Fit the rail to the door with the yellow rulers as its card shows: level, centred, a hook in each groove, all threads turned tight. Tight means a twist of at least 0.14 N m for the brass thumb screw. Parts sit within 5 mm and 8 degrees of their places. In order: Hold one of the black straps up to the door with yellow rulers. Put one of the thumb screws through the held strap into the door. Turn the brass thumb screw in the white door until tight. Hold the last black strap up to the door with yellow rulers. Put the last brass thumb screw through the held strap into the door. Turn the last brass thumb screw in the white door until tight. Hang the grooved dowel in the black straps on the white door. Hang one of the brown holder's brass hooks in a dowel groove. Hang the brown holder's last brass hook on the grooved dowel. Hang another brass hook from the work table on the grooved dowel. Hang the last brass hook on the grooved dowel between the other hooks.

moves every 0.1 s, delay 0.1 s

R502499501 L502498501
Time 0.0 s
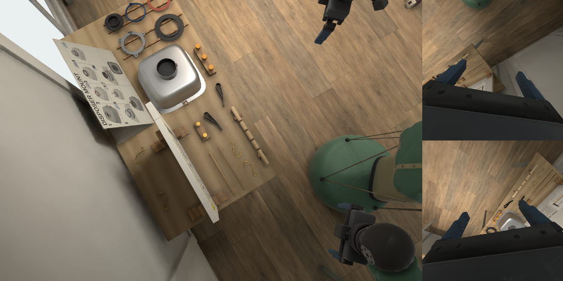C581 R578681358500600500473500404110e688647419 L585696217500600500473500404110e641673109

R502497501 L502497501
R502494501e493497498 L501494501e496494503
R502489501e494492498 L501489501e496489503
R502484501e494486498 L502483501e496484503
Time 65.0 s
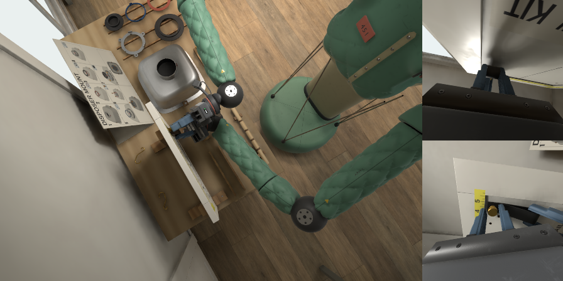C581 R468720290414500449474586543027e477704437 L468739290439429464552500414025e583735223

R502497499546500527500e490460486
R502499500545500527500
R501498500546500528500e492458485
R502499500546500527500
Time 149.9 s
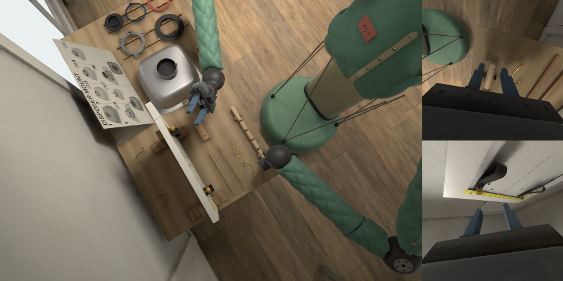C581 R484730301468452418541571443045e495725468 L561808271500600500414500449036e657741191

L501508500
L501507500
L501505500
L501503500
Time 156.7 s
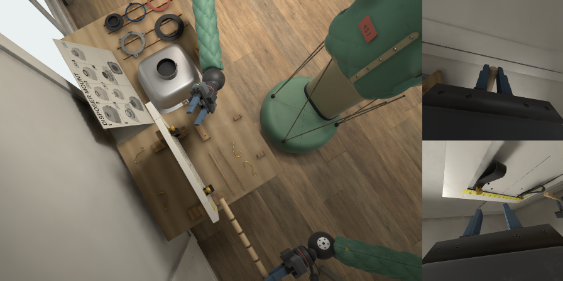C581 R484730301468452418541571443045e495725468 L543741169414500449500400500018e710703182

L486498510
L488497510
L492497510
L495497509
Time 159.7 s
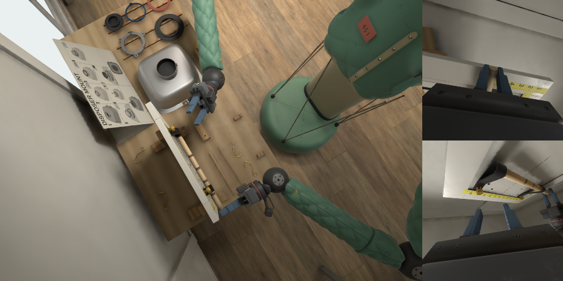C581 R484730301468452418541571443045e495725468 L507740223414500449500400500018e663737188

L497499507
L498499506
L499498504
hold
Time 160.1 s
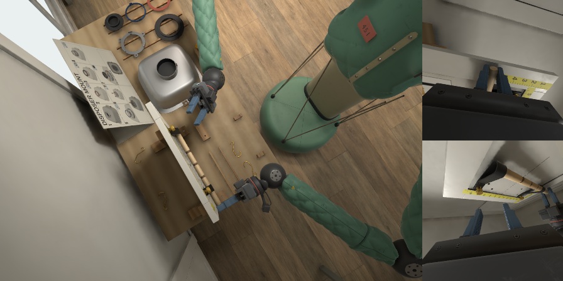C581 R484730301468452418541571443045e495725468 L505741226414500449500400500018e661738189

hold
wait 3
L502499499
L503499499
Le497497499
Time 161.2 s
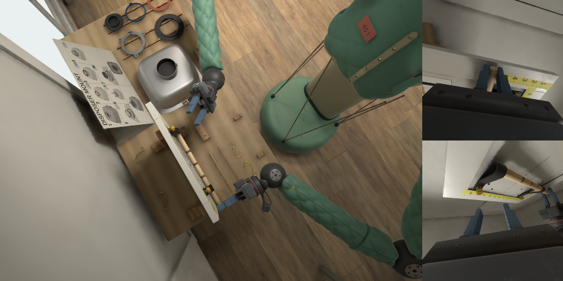C581 R484730301468452418541571443045e495724468 L505741226414500449500400500018e661737189

L498498506
L495498512
L492499516
L491498518
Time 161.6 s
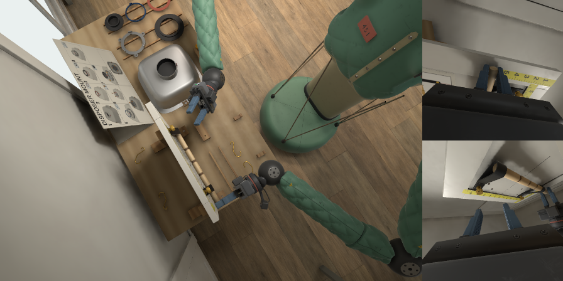C581 R484730301468452418541571443045e495724468 L503741229414500449499400500018e658739189

L493499516
L496500511
L499501505
hold
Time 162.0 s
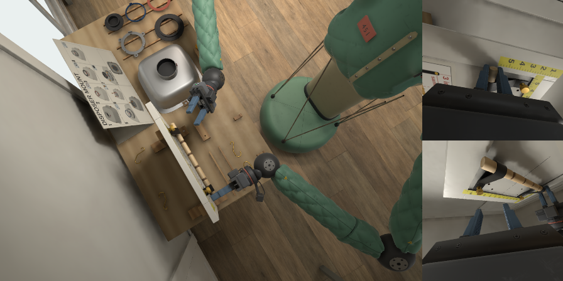C581 R484730301468452418541571443045e495724468 L500741234414500449500400500018e653742192

hold
hold
L502499500500500500518
hold
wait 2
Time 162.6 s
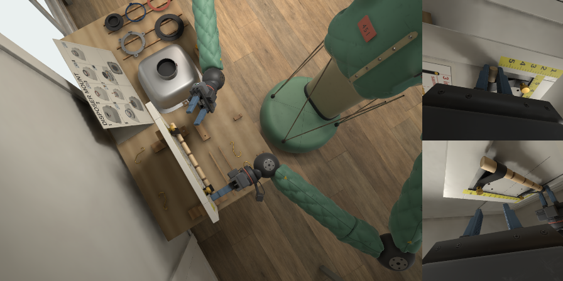C581 R484730301468452418541571443045e495725468 L500741234414500449500400500032e653743192

hold
L504499502
L507499504
L511499506
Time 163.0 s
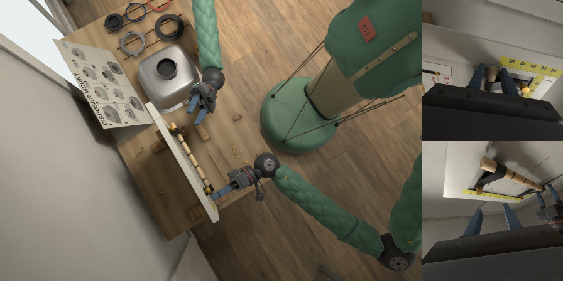C581 R484730301468452418541571443045e495724468 L501741234414500449500400500036e653743192

L515498508e504499498
L518499510
R502499500500500500471 L518499510500500500514
R503503501502502500500 L515502509501500498500
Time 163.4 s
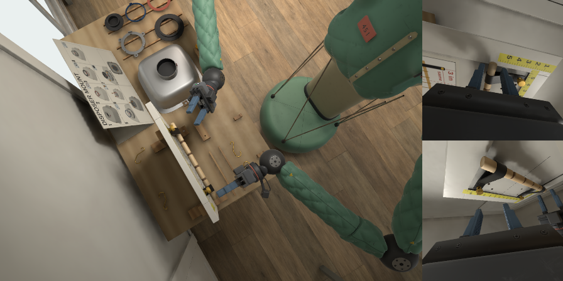C581 R484730301468452418541571443045e495725468 L507741238414500449500400500036e657743192

R505508503504504500500 L512505508503500495500
R508516506507507501500 L510512508506499492500
R512523508510510502500 L511517509508498488500
R515528509513512502500e505508502 L511521510510498486500e494500501
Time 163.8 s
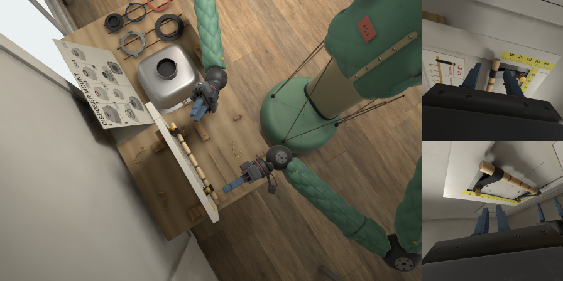C581 R486736303462458417536575445016e497727470 L512745242415511448491401494050e657744192

R515529510513513502500e504508500 L511522510510499485500e493499500
R515531510513513503500 L512523510511498485500e493500501
R515532510514513503500 L513523510511498485500
R515528510513513502500 L513522511511498485500
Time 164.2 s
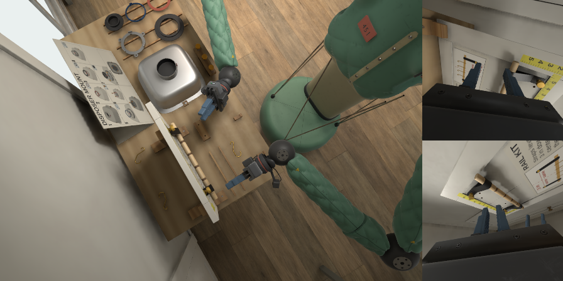C581 R492749307448472419524586455016e499731471 L517755246421536450471407478050e656744193

R516530511513513502500 L513523511511498484500
R515530511513513502500e504516492 L513521511510498485500
R515531512513513502500e504517490 L514522512511499485500
R514528511512512502500e505518489 L514522512511499485500
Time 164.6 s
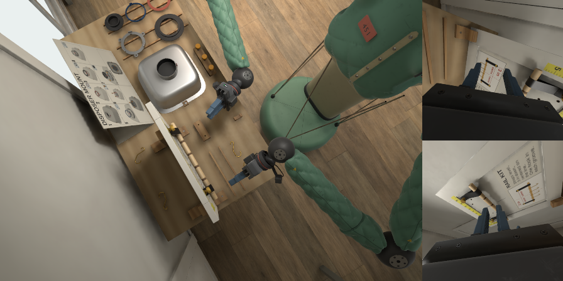C581 R498762312434486426514594469016e502738468 L522765251434560456452420464050e653745194

R514526510512512502500e506519489 L514521512511498484500
R510518508509509501500 L514520512510498484500
R507512505506506501500 L514521512511498484500
R503504503 L514521512511498485500
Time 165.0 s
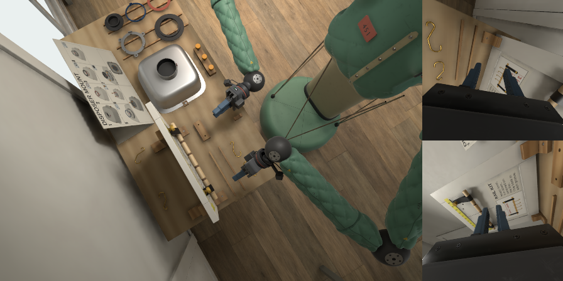C581 R503772316424495435508598482016e505744466 L527775256451580465437440451050e650747196

L515521513511498485500
R501499500 L515520513511498485500
L515520513511499484500
L515519512510499485500
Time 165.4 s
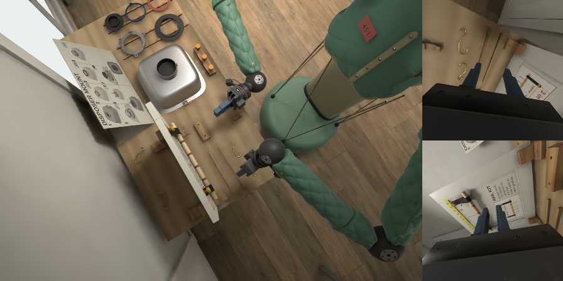C581 R503773316423495436508598483016e505744465 L533784261471593479427464442050e649751199

L515519512510498485500
L514520512510498486500
L512520511509499487500
L509524508506499491500
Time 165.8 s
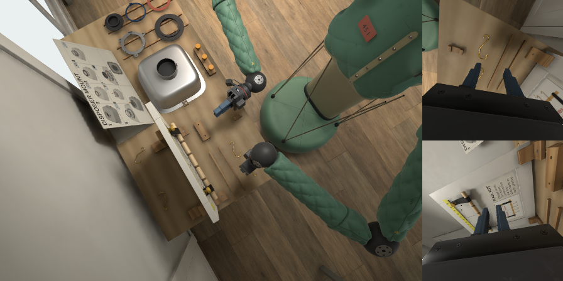C581 R503773316423495436508598483016e505744465 L538792265489599491424486437050e647754201

L505525504503499495500
L503522501
L502515500
L502507500
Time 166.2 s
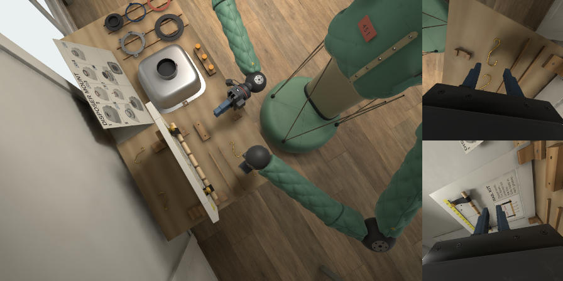C581 R503773316423495436508598483016e505744465 L540803268499600497424497435050e648758204

hold
hold
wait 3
L500498500
hold
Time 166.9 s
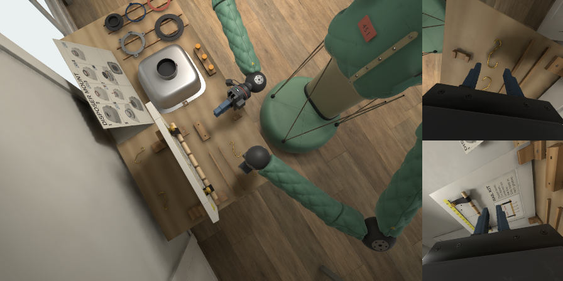C581 R503773316423495436508598483016e505744465 L540804268499600496424497435050e648758204

hold
hold
L501499500
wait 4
L501502500501500500492
L501505500
L501511499
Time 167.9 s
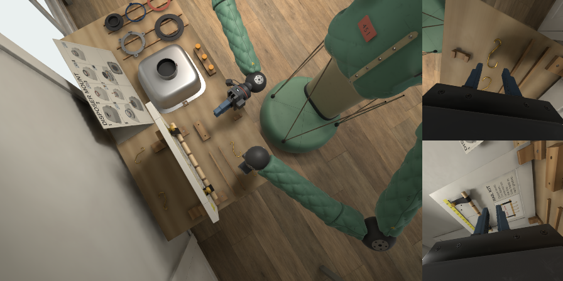C581 R503773316423495436508598483016e505744465 L540805268499600497424497435042e649758204

L501516499
L501518499
L501517499
L501513500
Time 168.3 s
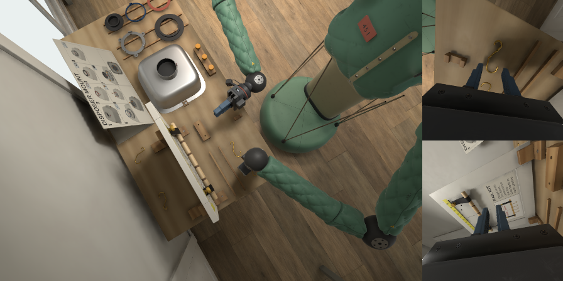C581 R503773316423495436508598483016e505744465 L540812267499600497424497435042e650760205

L501509500
L501505500
L501503500
hold
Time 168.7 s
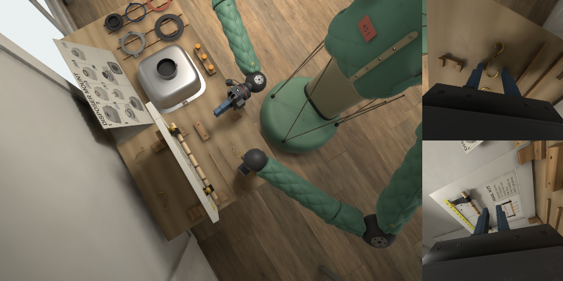C581 R503773316423495436508598483016e505744465 L540816267499600497424497435042e651761206

L500500500500500500460
L500500500500500500460
L501500500500500501460
L501499500500500501464
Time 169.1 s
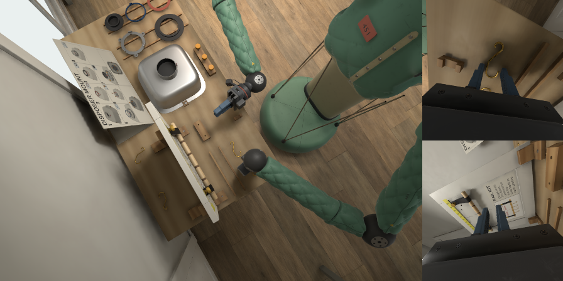C581 R503773316423495436508598483016e505744465 L540816267499600498424498435029e650761206

hold
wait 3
L501497500
L501493500
L501487500e494495496
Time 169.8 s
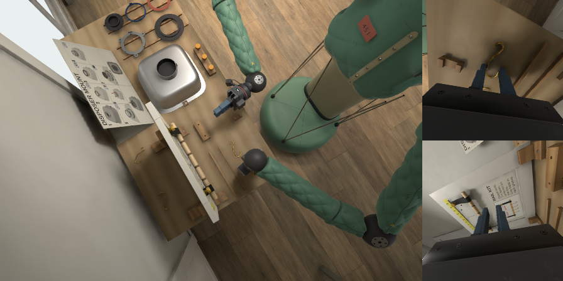C581 R503773316423495436508598483016e505744465 L540815267498600498424497435028e651761206

L501482501
L501479501
R502498500 L501480501
R507498501502501500500 L501483500502500499500
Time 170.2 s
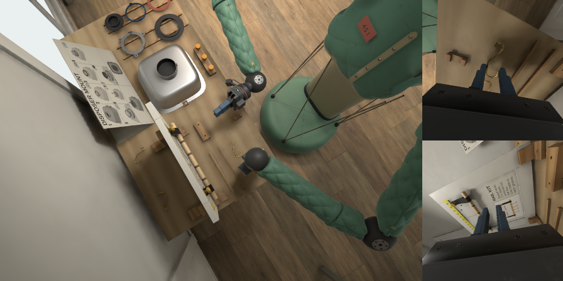C581 R503773316423495436508598483016e505744465 L540808267498600498424497435028e649759204

R513499501504501500500 L502487500505499497500
R523499501507501500500 L502490501510497495500
R530499501509502499500e501508489 L502491502514496493500
R527499501508502499500e500507488 L503490503516496492500
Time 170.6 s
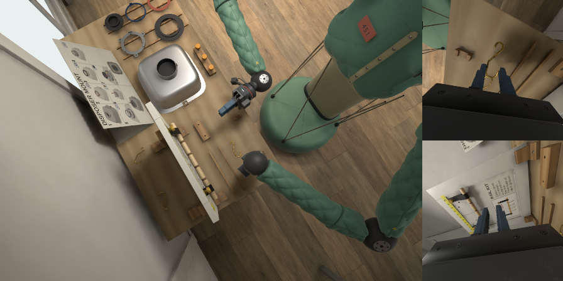C581 R510773316422500437508599490016e506746465 L541803268504600508426508434028e649758203

R518498501506501500500 L503489503517496491500
R509499500 L503489502517496491500
L502489502517496491500
R501499501 L502489503517496491500
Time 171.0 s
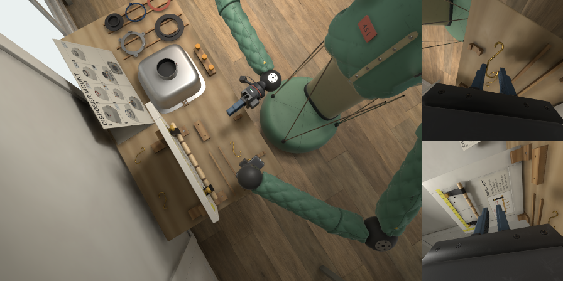C581 R516773316421505438508600497016e506749462 L541799269516592535433536435028e650759205

R501498501 L502488503517496491500
L502487502517496492500
L502487502517496492500
L502487503517496491500
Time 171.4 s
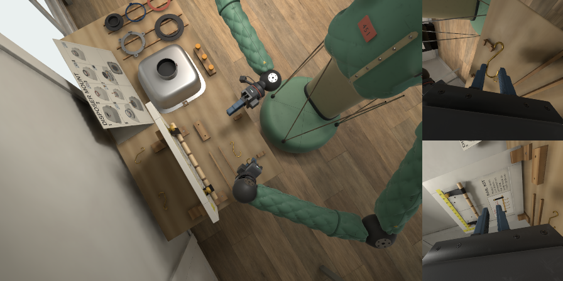C581 R516773317421505438508600497016e506749462 L542795269523580555441557442028e650761206

L501487502517495491500
L501487501517495491500
L502487501517496491500
L502486502517496491500
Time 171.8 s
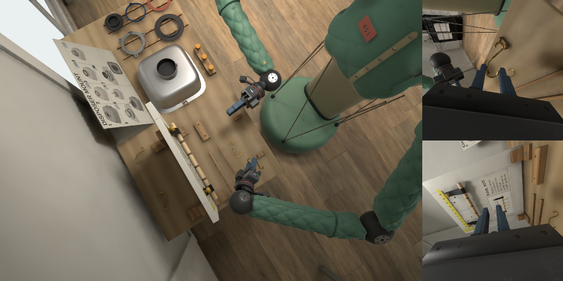C581 R516773317421505438508600497016e506749462 L542789270529557577456579458028e651765210

L501486502517496492500
L500486501517496491500
L500486500517496491500
L500486500517496491500
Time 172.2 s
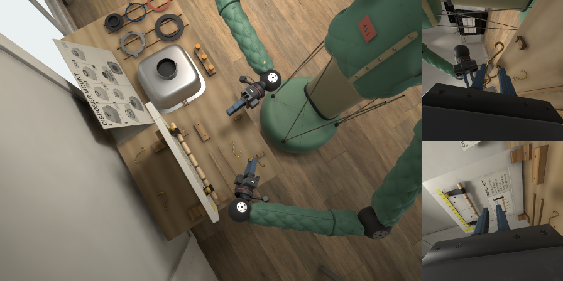C581 R516773317421505438508600497016e506749462 L542784270530536589467591474028e652768212

L500486500517496492500
L500486500517496491500
L500486500515495491500
L499487501513495492500
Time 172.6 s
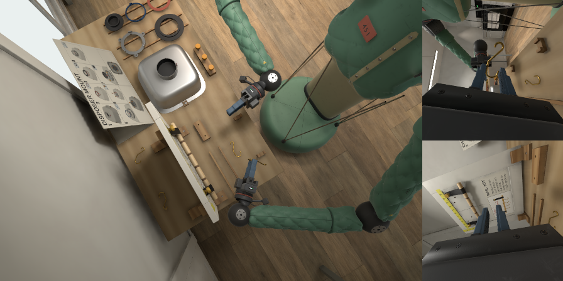C581 R516773317421505438508600497016e506749462 L541778270526507596482598498028e654773218

L497488502511495492500
L495490503508494492500
L495492504504494492500
L497494503502496495500
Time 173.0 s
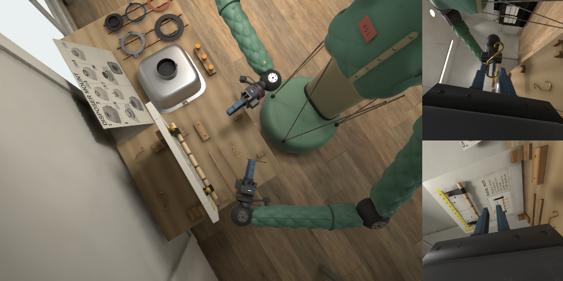C581 R516773317421505438508600497016e506749462 L540774271519493598492599509028e655776220

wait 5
L501499501
hold
L501499501
hold
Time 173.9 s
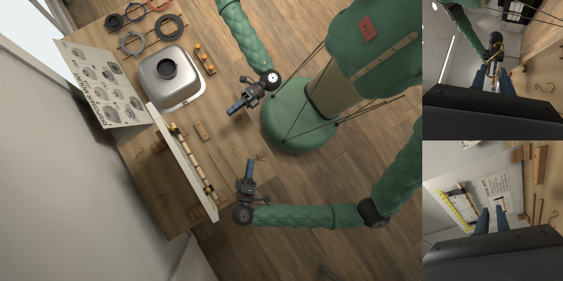C581 R516773317421505438508600497016e506749462 L539774271516492598494599509028e657776221

hold
L498497504499497496500
L494496506497494493500
L491496508494493492500
L489497509491492492500
L489499510488492492500
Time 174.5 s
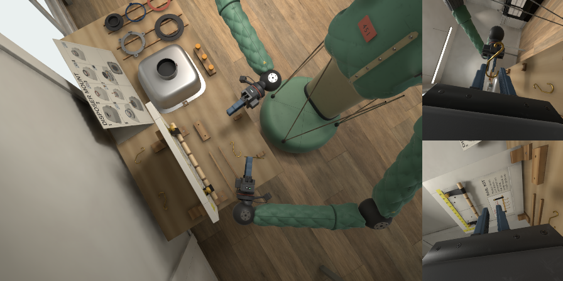C581 R516773317421505438508600497016e506749462 L536773274508497600503600503028e658775219

L488500511486492492500
L488500511484492492500e494485485
L488501511484492492500e493484484
L487500510484491492500
